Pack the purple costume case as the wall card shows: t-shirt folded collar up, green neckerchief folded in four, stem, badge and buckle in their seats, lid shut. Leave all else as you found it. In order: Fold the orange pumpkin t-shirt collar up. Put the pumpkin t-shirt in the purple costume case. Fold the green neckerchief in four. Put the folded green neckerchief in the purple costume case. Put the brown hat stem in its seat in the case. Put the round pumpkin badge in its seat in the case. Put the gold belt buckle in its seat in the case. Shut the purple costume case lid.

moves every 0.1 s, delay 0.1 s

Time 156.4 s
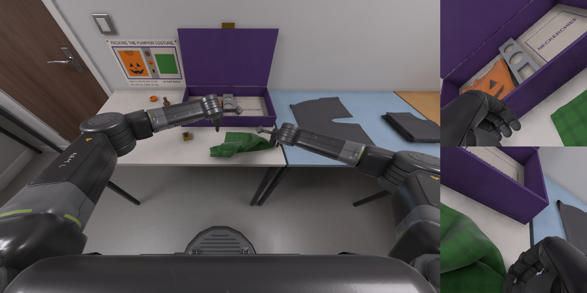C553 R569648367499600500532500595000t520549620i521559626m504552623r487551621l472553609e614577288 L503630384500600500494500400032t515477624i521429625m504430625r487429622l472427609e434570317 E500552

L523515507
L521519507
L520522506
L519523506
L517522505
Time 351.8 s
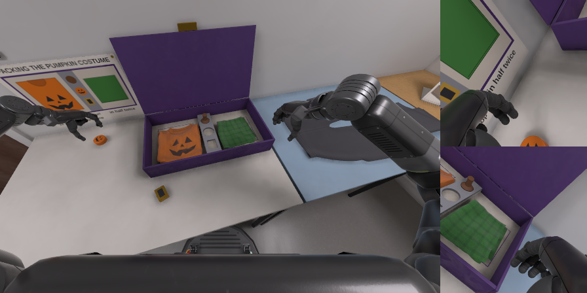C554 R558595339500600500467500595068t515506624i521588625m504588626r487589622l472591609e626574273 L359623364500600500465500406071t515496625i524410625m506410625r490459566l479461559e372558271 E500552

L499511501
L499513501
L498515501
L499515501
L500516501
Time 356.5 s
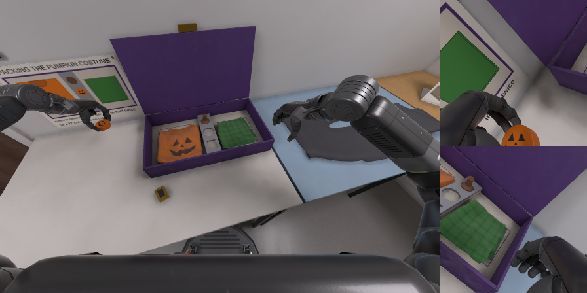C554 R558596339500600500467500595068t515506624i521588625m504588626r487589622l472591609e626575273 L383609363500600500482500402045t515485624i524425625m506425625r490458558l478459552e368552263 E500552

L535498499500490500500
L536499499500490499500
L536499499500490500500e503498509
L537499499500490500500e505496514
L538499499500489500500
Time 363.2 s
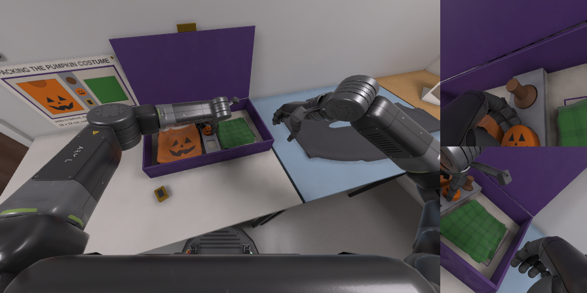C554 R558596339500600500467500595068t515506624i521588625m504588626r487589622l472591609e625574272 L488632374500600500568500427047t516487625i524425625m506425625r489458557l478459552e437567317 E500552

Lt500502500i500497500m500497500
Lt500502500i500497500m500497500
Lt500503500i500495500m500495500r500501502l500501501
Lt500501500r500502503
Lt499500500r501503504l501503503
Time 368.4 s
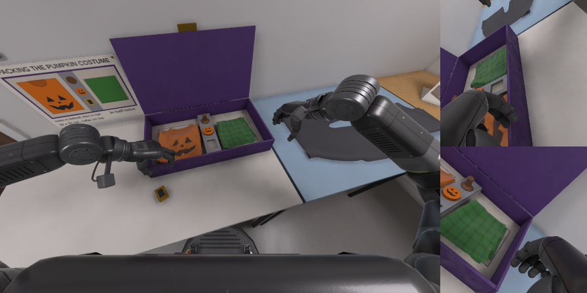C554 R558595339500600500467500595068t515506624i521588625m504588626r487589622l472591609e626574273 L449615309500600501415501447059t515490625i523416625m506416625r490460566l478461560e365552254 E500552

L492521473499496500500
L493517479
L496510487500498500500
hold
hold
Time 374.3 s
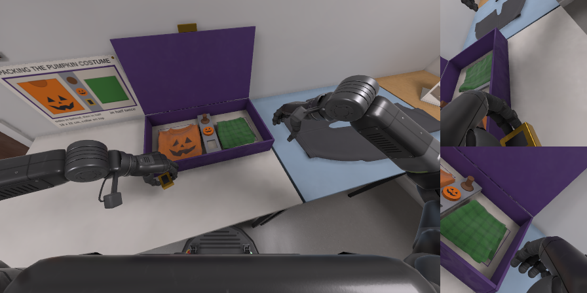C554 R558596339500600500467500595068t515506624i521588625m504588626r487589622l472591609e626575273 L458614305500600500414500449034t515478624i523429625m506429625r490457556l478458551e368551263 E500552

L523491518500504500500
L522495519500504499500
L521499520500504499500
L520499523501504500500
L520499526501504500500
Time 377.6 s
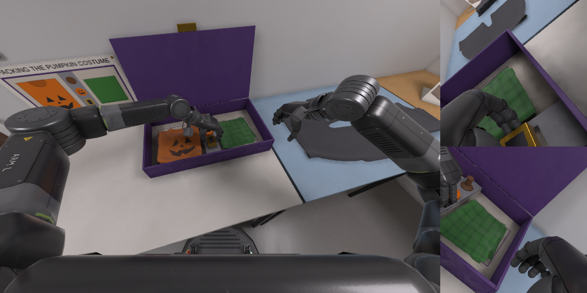C554 R558595339500600500467500595068t515506624i521588625m504588626r487589622l472591609e626574272 L493628354500600500403500475034t515479624i523430625m507430625r490457556l478458551e407562308 E500552

L500500497
L500502496
L500503496
L499504498e500499500
L499503499
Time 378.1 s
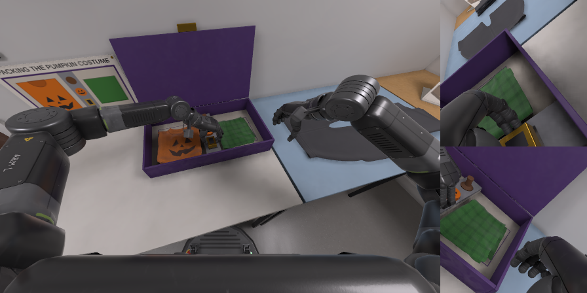C554 R558595339500600500467500595068t515506624i521588625m504588626r487589622l472591609e626574272 L493629353500600500403500475034t515479625i523430625m507430625r490457556l478458551e407562308 E500552

L499503499
L500503499
L500503499
L500502499
L499502499
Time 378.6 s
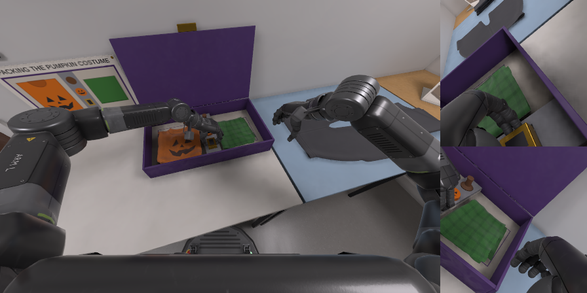C554 R558596339500600500467500595068t515506624i521588625m504588626r487589622l472591609e626574272 L493631353500600500403500475034t515479625i523430625m507430625r490457556l478458551e407563308 E500552

L499502499
L499502499
L499501499
L499501499
L499499499
hold
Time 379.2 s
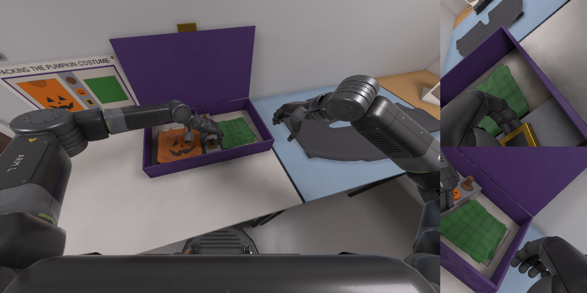C554 R558596339500600500467500595068t515506624i521588625m504588626r487589622l472591609e626574272 L493632353500600500403500475034t515479625i523430625m507430625r490457556l478458551e407563308 E500552

hold
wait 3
Lt501494499i500502500m500502499
Lt500499500i500501500m500501500
L499498499t500501500i500499500m500499500
Lt500502500i500499500m500499500
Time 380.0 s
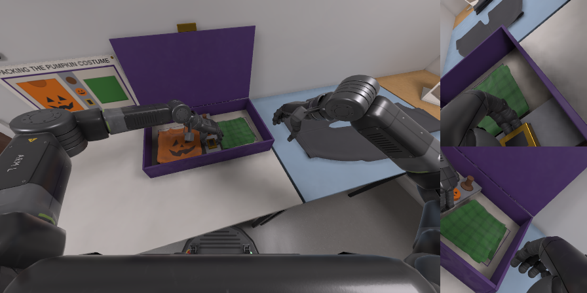C554 R558596339500600500467500595068t515506624i521588625m504588626r487589622l472591609e626574272 L493632353500600500403500475036t515480625i524429625m507429625r490457556l478458551e407563308 E500552

Lt500502500i500498500m500498500
Lt500503500i500497500m500498500
Lt500504500i500495500m500495500r500501502l500501501
Lr500504504l500502504
Lr500501505l500501503
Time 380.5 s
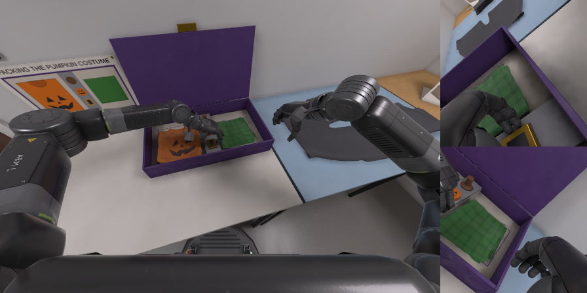C554 R558596339500600500467500595068t515506624i521588625m504588626r487589622l472591609e626574272 L493632353500600500403500475045t515484625i524423625m507423625r490458558l478460553e407563308 E500552

Lr500501503l501501506
Lr500499504l501501504
Ll501501504
Lr500500503
hold
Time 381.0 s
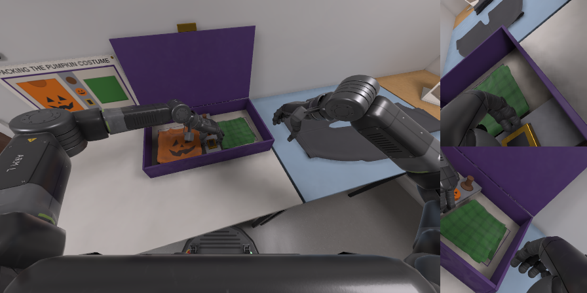C554 R558596339500600500467500595068t515506624i521588625m504588626r487589622l472591609e626574272 L493632353500600500403500475047t515485625i524423625m507423625r490459565l479461560e407563308 E500552

Lr500500502
Li500499500m500499500r500501501
L500495499r500501501
L499489499t500501500i500499500
L499482500i500499500m500499500
L499476499
L499472499500499499500t500502500i500498500m500498500
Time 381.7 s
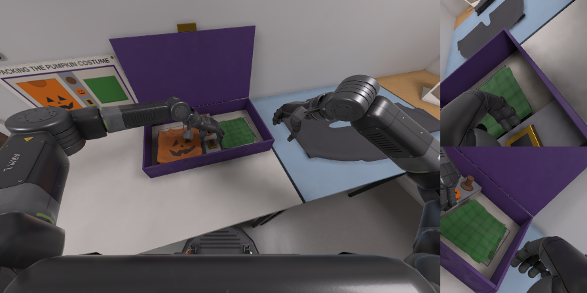C554 R558596339500600500467500595068t515506624i521588625m504588626r487589622l472591609e626574272 L493627353500600500403500475049t515485625i524421625m507421625r490460566l479461560e406560308 E500552

L498469498501498497500t500501500i500499500m500499500
L495468497501498496500t500502500i500498500m500498500
L493468497501498495500t500501500i500499500e485486492
L490468496501498495500t500502500i500498500m499498500
L489468494501497495500t500501500i500499500m499499500
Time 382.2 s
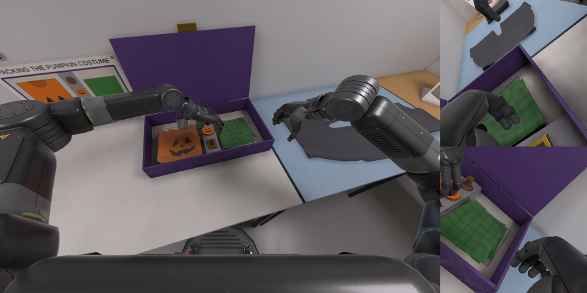C554 R558595339500600500467500595068t515506624i521588625m504588626r487589622l472591609e626574272 L492613353506600502404506473053t515487625i524419625m507419625r490460566l479461560e400554305 E500552

L486469493502497495500t500502500i500498500m500498500
L484469493502498495500i500499500m500499500
L483472492501498496500t500502500i500498500m500498500
L484473492501498496500i500499500m500499500
L486478493501498497500t500502500i500498500m500499500
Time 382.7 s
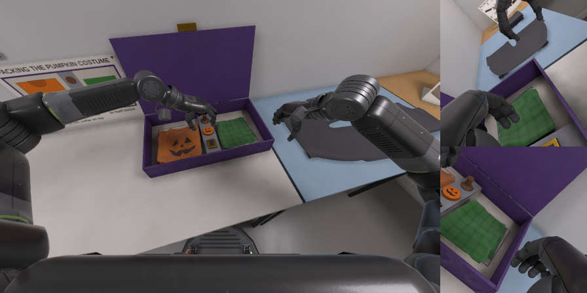C554 R558595339500600500467500595068t515506624i521588625m504588626r487589622l472591609e626574272 L485598350513599505406514469057t515489625i524417625m506417625r490460566l479461560e391550298 E500552

L488483494501499497500
L492489496
hold
hold
hold
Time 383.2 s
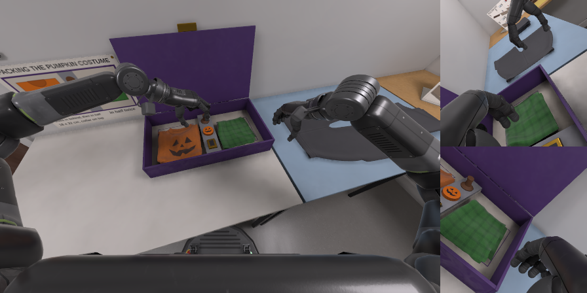C554 R558595339500600500467500595068t515506624i521588625m504588626r487589622l472591609e626574272 L481592348516598506407517468060t515491625i524416625m506416625r490460566l479461560e387550295 E500552

hold
hold
L500499498
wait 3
E502496
E507477
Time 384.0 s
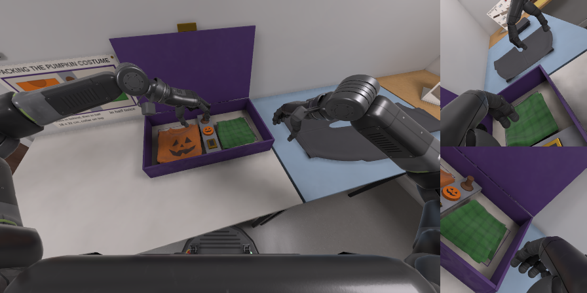C554 R558595339500600500468500595068t515506624i521588625m504588626r487589622l472591609e626574272 L481592348516598506407517468060t515491625i524416625m506416625r490460566l479461560e387550295 E500552

E514449
E520425
E522420
E517437
hold
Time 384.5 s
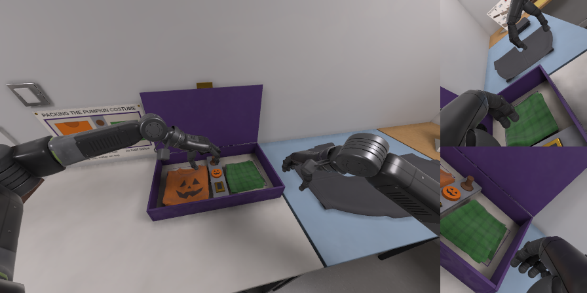C535 R567601330500600500476500597068t515506624i521588625m504588626r487589622l472591609e629580257 L491598345517598504405517476060t515491625i524416625m506416625r490460566l479461560e393556300 E505533

hold
hold
hold
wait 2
L500499499500499499500
L500496499501498498500
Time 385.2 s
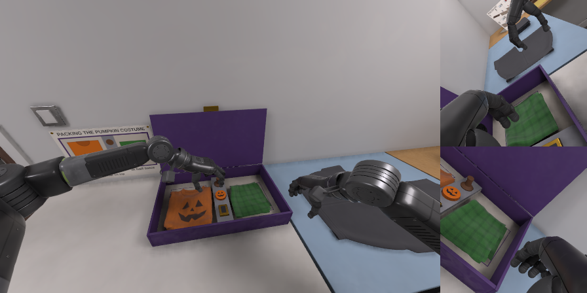C532 R569602328500600500477500597068t515506624i521588625m504588626r487589622l472591609e629582255 L493599345517598504404518477060t515491625i524416625m506416625r490460566l479461560e394557301 E506530

L500493499503497496500i500501500
R500499498 L499489499505496494500t500499500e491496492
L500487498506494492500t501500500
R501499497 L500485499507493490500t501495500i500502500m500502500l500500499
R501499497 L500484500508492489500t500499500i500501500m500501500l500499500
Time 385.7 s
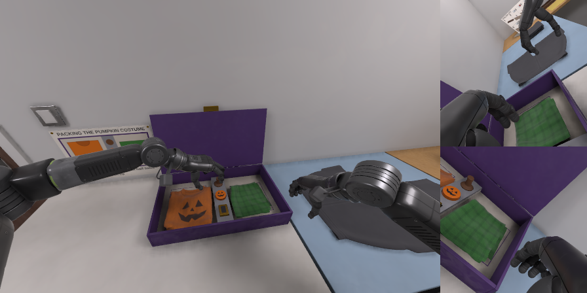C532 R569603328500600500477500597068t515506624i521588625m504588626r487589622l472591609e629581255 L494595345527595514409530471058t515490625i524417625m506417625r490460566l479461559e390556297 E506530

R502499497 L500484501509492489500t500497500i500502500m500502500
L500483501509492489500t500501500i500500501m500500501l500500501
R502499498 L500484502509492488500i500499500
R502498498 L500484503508492488500t500501500i500500499
R502498497 L501485503508492488500i500500499
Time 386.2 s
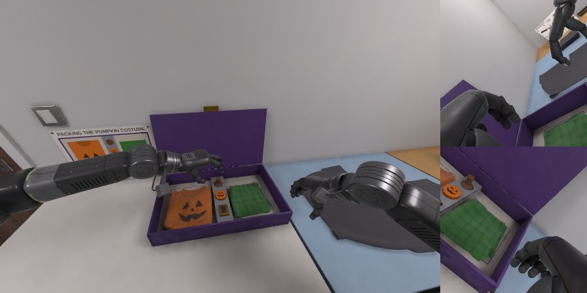C532 R570603327500600499477501597068t515506624i521588625m504588626r487589622l472591609e630581253 L494587348541585531421551465056t515489625i524418625m506417626r490460566l479461560e384558292 E506530

R502499497 L500484504508492489500m500501499
R502499497 L500485504509492489500i500500501
R502499497 L500485505509492489500
R502499497 L500486506509492488500t500495500i500503500m500502500r500500499l500500499
R502499497 L501486507509492488500t500499500i500502500m500501500r500500501
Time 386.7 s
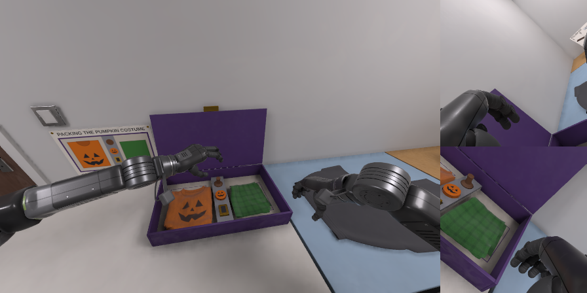C532 R571602326500600500477500597068t515506624i521588625m504588626r487589622l472591609e631580252 L495579351551571548438570464054t515488625i524418626m506419625r490460566l479461560e383571289 E506530

R503499497 L501486508509492489500t500496500i500502500m500502500r500499500
R503499497 L501486508509491489500t500501500i500499500m500500501r500500501
R503499497 L500486508509491489500i500499500
R502499497 L500487508508491488500t500501500i500501500
R502500497 L500487508508492488500i500501500
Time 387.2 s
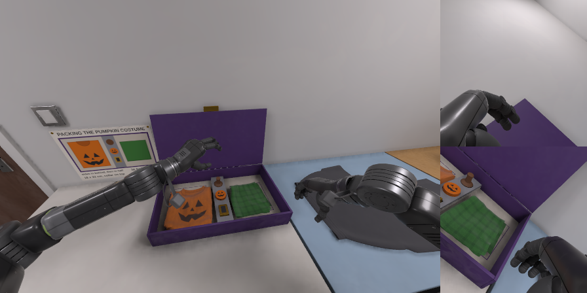C532 R572602325500600500477500597068t515506624i521588625m504588626r487589622l472591609e632579250 L496572355555553565458585467052t515487625i524419625m506419626r490460566l478461559e389589287 E506530

R503500497 L501488509509492489500t500499500m500501499
R503499497 L501488509509492489500
R503498497 L501487510509491489500i500501500e532539495
R503499497 L501487509509491488500e536538494
R503499496 L501488510508491489500e539536494
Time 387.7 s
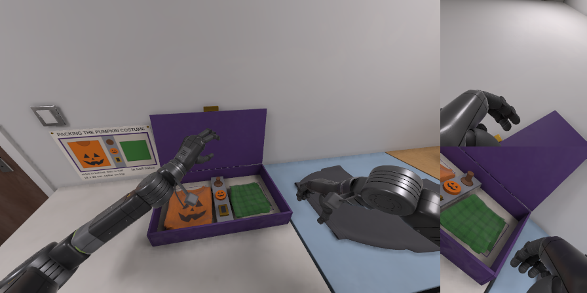C532 R574602324500600500477500597068t515506624i521588625m504588626r487589622l472591609e633578247 L496565361553532578479595476050t515486625i524421626m506420625r490460566l478461559e403608285 E506530

R503499496 L501488510503490493500t500495499i500502500m500502500r500500499
R502499496 L501486511498489497500t500498500
R502499497 L501484513494488499500t500497500i500502500
R502499496 L501485515491488501500t499500500m500501500
R503499496 L501485517490488502500
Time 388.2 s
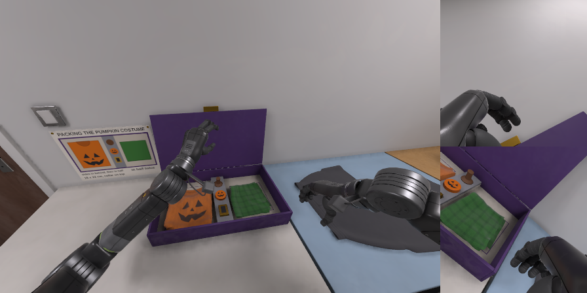C532 R575602322500600500477500597068t515506624i521588625m504588626r487589622l472591609e634577245 L496559367540532586490595470045t515483624i524423626m506422625r490460566l478461559e415611291 E506530

R504499496 L501485518490488502500i500501500m500501500
R504499496 L501485520490487502500t501496500i500502500m500501500
R504499496 L500486521490487502500t501499500m500502500
R504499495 L500486523490487502500t501497500i500502500
R504499495 L499486524490488502500t500494499i500504499m500503499r500499498l501500498e526474524
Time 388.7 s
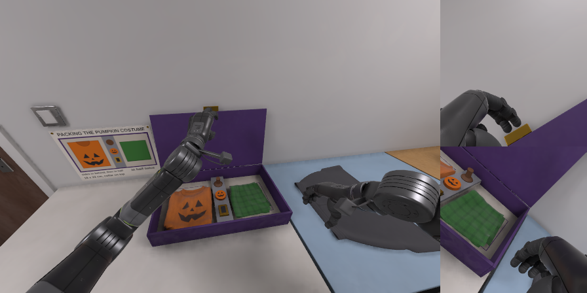C532 R578603320500600500477500597068t515506624i521588625m504588626r487589622l472591609e635575241 L496553378520548585495588452041t515481624i524425626m506425625r490460566l478461559e428602304 E506530

R503499495 L499485525490488502500t500499500i500501500m501500500r500500501l501500500
R504498495 L498485525490488502500m500501500r500500501l500500501
R504498495 L499486526489488502500m500501501
R504499495 L499487527490488502500i500501500e524465518
R503499495 L499487526491488502500t500496500i500503500m500501500e521464516
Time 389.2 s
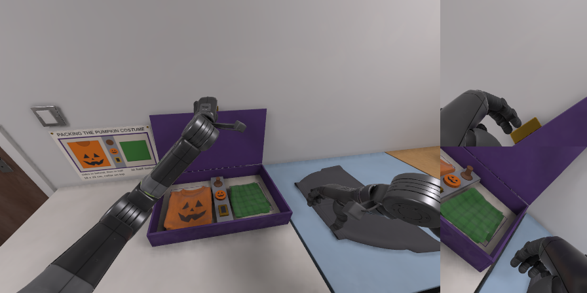C532 R580603318500600500477500597068t515506624i521588625m504588626r487589622l472591609e636572237 L496547391501563578503577437038t515479624i524426625m506426625r490460566l478461559e441588314 E506530

R503499495 L498488524492489502500t500499500i500502500m500501500
R502498495 L498490519493491501500
R502498496 L498492514495493501500
L498495507
R500499499
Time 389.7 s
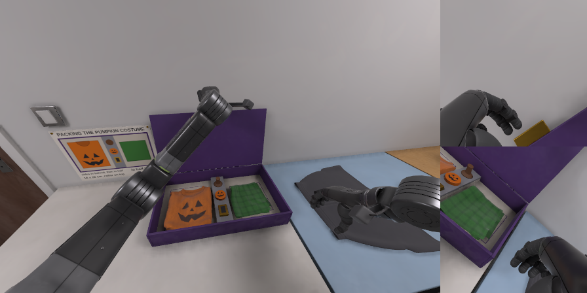C532 R581602316500600500477500597068t515506624i521588625m504588626r487589622l472591609e637570234 L495544399489571570511570430035t515478624i524428625m506427625r490460566l478461559e449576317 E506530

hold
hold
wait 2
R498499499 L498498499
R497499499
hold
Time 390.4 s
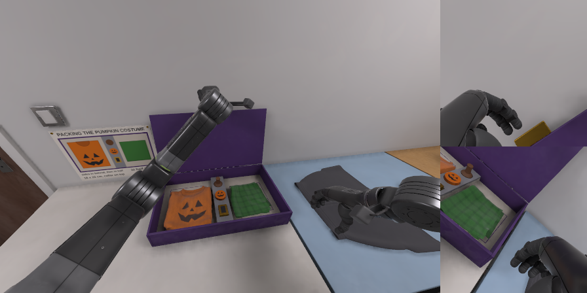C532 R581603316500600500477500597068t515506624i521588625m504588626r487589622l472591609e637570234 L495543400489571570510571430035t515478624i524428625m506427625r490460566l478461559e448576317 E506530

hold
hold
L498499503
L498499508m500501500
L497499514
L496500517i500501500
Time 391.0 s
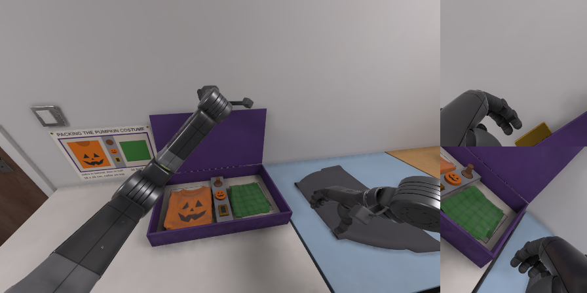C532 R581603316500600500477500597068t515506624i521588625m504588626r487589622l472591609e637570234 L495543402489571570510571430035t515478624i524428625m506428625r490460566l478461559e449575318 E506530

L495500518i500501500
L496500518
L496499517t500499500
R499498499 L497501515500500499500t499500500
L497503512t500496499i500503499m500502499r500500499l500500499
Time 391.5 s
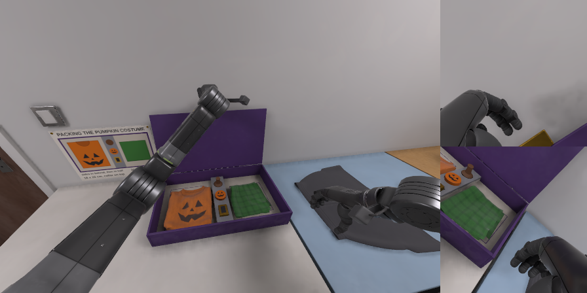C532 R581603316500600500477500597068t515506624i521588625m504588626r487589622l472591609e637570234 L493544411489571570511571430034t515478624i524429625m506428625r490460566l478461559e451572318 E506530

L497505509t500499500i500501500m500501500r499500500l501500500
L497506507t500497500i500502500m500502500
L497508504t501493499i500503499m500503499r500500497l500499498
L498505502t500501500i500499500m500500501r501500500l500500501
Lm500499501r500500501l500500501
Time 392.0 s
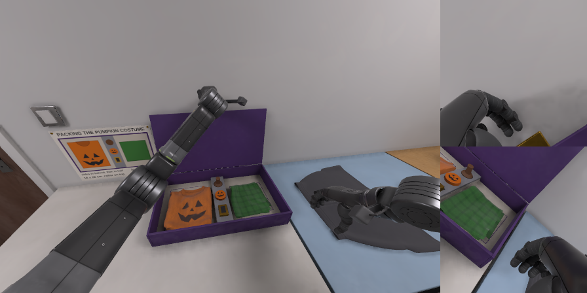C532 R581602316500600500477500597068t515506624i521588625m504588626r487589622l472591609e637570234 L493547415490571570511570430025t515473624i524433625m506431624r490460564l479460558e451573318 E506530

hold
hold
L499500498
L499501499
L498503499
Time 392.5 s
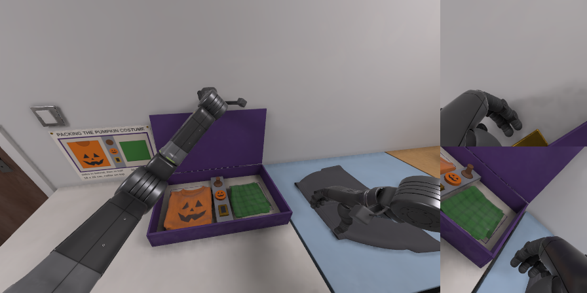C532 R581602316500600500477500597068t515506624i521588625m504588626r487589622l472591609e637570234 L493548415490571570511571430032t515477624i524430625m506430626r490460566l479461560e451573318 E506530

L498504499
L499505498
L499505499
L499505499
L498505499
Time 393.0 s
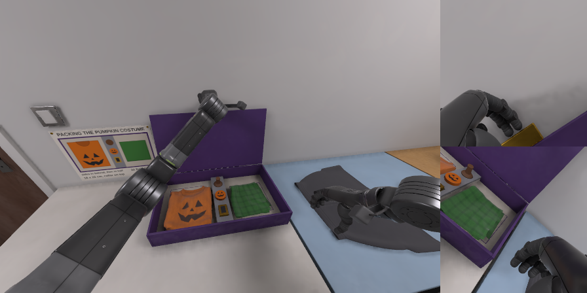C532 R581602316500600500477500597068t515506624i521588625m504588626r487589622l472591609e637570234 L493551415490571570511570430032t515477624i524430625m506430626r490460566l479461560e451575318 E506530

L499505499
L498505499500501501500
L499505499
L499504498
L499503498
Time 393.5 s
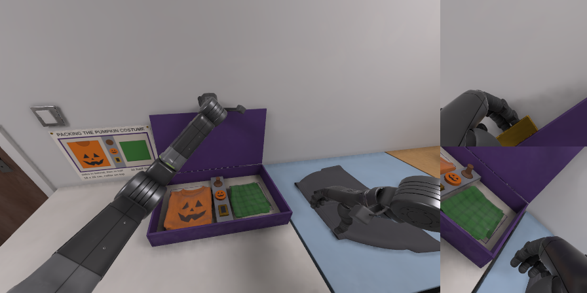C532 R581602316500600500477500597068t515506624i521588625m504588626r487589622l472591609e637570234 L493554415490571570510570430032t515477624i524429625m506430626r490460566l479461560e450577317 E506530

Le497499500
hold
Li500501500
L499499499
hold
L499498498t500499500m500502499
L499498495501500500500t501495500i500503500m500504499r500500499l500500499
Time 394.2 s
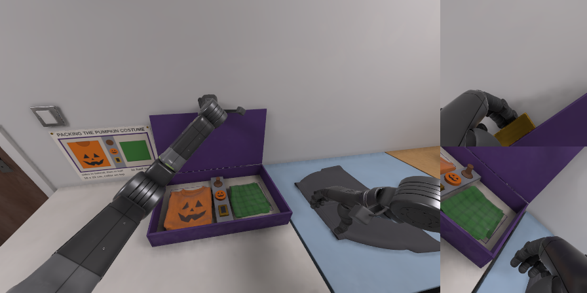C532 R581603316500600500477500597068t515506624i521588625m504588626r487589622l472591609e637570234 L493554415490571570510571430032t515477624i524429625m506430626r490460566l479461560e449577317 E506530

L500497491t501493499i500504499m500504499r500500497l501500497
L500497487501499499500t501493499m500503499
L501496485t500497499r500500497l501500497
L501497484501499500500t500498500r500500497l501500498
L501496483t499500500r500500497l500500498
